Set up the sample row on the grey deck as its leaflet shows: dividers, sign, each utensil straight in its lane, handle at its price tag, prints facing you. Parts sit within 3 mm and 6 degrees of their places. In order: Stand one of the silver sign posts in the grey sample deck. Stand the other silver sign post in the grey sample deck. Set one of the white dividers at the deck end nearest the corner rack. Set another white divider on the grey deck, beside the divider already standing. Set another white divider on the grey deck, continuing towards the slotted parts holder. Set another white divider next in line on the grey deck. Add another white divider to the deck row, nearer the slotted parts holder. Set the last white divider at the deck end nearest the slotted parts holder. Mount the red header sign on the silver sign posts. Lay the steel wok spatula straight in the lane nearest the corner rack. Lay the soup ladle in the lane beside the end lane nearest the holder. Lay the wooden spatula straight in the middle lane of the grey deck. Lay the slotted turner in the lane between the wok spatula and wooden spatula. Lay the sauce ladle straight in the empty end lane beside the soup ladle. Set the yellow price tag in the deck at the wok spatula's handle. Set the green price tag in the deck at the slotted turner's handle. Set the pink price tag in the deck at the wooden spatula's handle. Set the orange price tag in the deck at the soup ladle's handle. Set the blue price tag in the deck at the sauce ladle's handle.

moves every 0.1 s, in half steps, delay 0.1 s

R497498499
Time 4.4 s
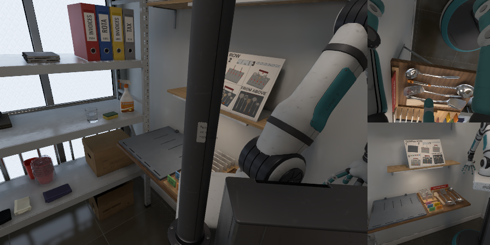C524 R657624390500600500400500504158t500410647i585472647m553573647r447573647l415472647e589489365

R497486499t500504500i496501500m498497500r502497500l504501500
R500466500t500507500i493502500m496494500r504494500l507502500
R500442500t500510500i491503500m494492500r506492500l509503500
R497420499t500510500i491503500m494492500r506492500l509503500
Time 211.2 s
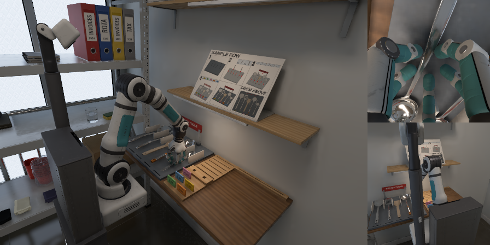C524 R494679512492600506484493598038t500472647i527491646m515521646r485521646l473492647e447551450

Rt500501499i499500500
hold
Rl501500500
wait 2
R499472497t500500501
R500446496
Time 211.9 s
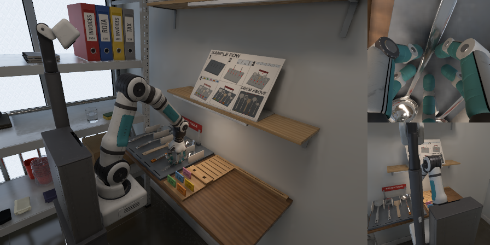C524 R494677512492600506484493598038t500473646i526491646m516522647r484522647l474492647e446551449

R506430490497500496500
R514430483494500494500
R521448475493500492500
R524472470492500489500
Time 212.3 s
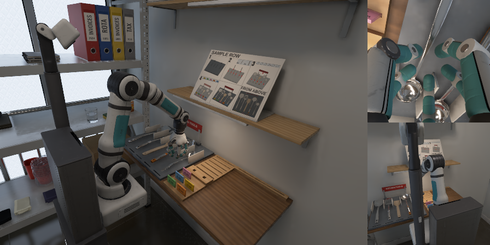C524 R496665509495600503484496599038t500473647i526491646m516522647r484522647l474492647e441549443

R514490478493500492500
R505496491
hold
hold
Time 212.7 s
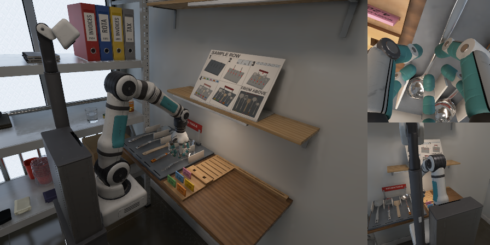C524 R498663506500600500484500599038t500473647i526491646m516522647r484522647l474492647e439548441

Rr499500500
Rt500491503i512497504m505507503r494507503l488496504
Rt500471506i538488506m517524506r483524506l458486505
Rt500455503i562480497m527536503r474536503l435479495
Rt500450497i564479485m528538498r472538498l437479485
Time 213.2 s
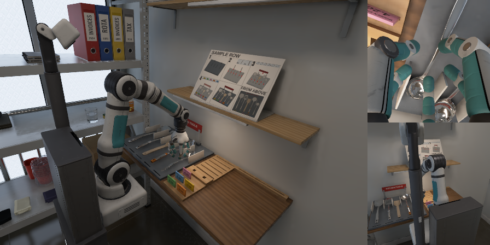C524 R498663506500600500484500599060t500461651i540487651m522530650r478530650l459487652e439548441

Rt500468494i549484478m522530494r478530494l453485478
Rt500482495
Ri514495489
Ri506498496l494498495
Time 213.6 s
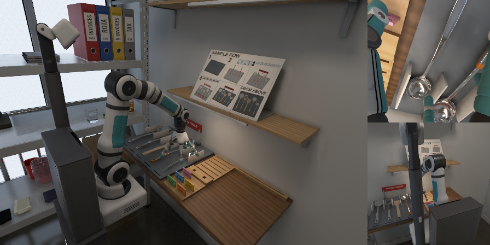C524 R498663506500600500484500599158t500411647i608465633m552571647r448571647l391465633e439548441

R501500494500502500500t500506500i503499497m499499500r501499500
R505502478500512500500t500512500m497496500r503496500
R513506457500524500500t500512500m495493500r505493500
R521510434502538501500t500509500m494492500r506492500
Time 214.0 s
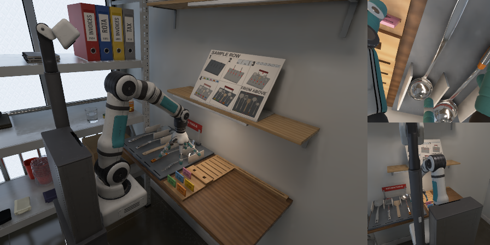C524 R499663504500600499487501599156t500416647i612464629m551570647r449570647l387463629e439548441

R526512421500550500500t500506500m494492500r506492500
R530512414501554498500t500505499m494492499r506492499
R528514413500554500500t500504499m494492499r506492499
R528512413498554499500t500505500m494492500r506492500
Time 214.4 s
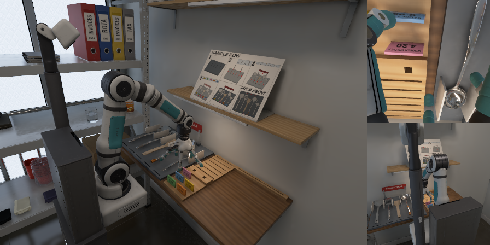C524 R504666489500600500521500598132t500427647i612463629m543560647r457560647l387463629e437547436

R530510414498554499500t500506500m494491500r506492500
R529508415498552499500t500507500m493491500r507491500
R525508418498550499500t500508500m493491500r507490500
R521506434498540499500t500508500m493491500r507490500
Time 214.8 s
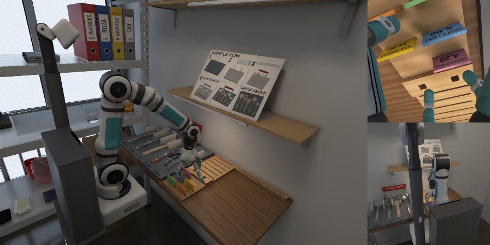C524 R510668470500600500559500581110t500434647i612463629m536549646r464550646l387463629e436547433

R516504454500528500500t500508500m493491500r507491500
R509502475500514500500t500508500m493490500r507491500
R502500492498506499500t500508500m493490500r507491500
Rt500509500m493490500r507490500
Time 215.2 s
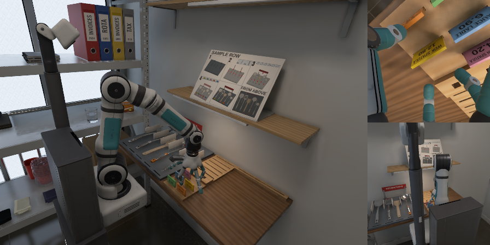C524 R514670460500600501575500566084t500444647i612463629m527538647r472538647l387463629e437547431

Rt500510500m494491500r507490500
Rt500511500m494491500r507490500
Rt500511500m493491500r506491500
Rt500511500m493490500r506491500
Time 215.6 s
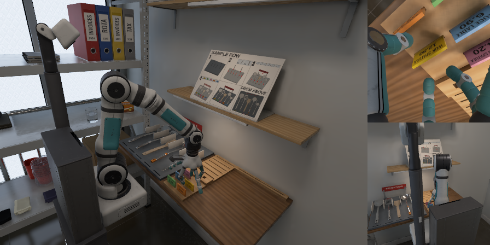C524 R514670460500600500576500565054t500458647i612463629m519526647r482525647l387463629e437547431

Rt500510500m493490500r507491500
Rt500510500m497495500r503495500
Rt500511500m497495500r504495500
Rt500511500
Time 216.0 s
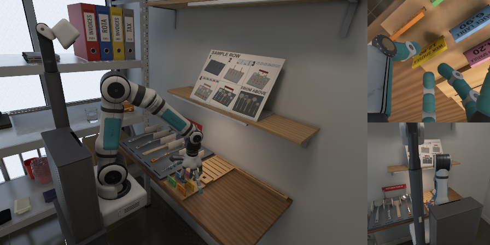C524 R514670460500600500576500565032t500470647i612463629m512517647r488517647l387463629e437547431

Rt500504499m498498499r501498499
Rt500504498i500500501m496496498r503495498l501500501
Rt500502500m499500500r500499500l501500500
Rt500503501
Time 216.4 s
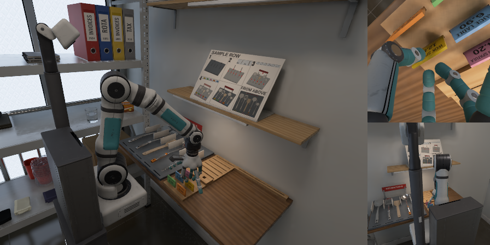C524 R514670460500600500576500565019t500480646i613463628m509513646r491513646l387463629e437547431

Rt500501501i499500500m501501500l499500499
Rt500502499i499500501m499498499r502498499l498499498
Rt500502500i501500499m501500500r500501500l496499496
Rt500501500
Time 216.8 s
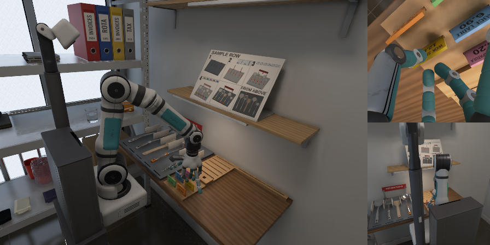C524 R514670460500600500576500565017t500482646i611464631m509513646r491512646l390464632e437547431

hold
R499502497
R499514497
R499528497
R501534498
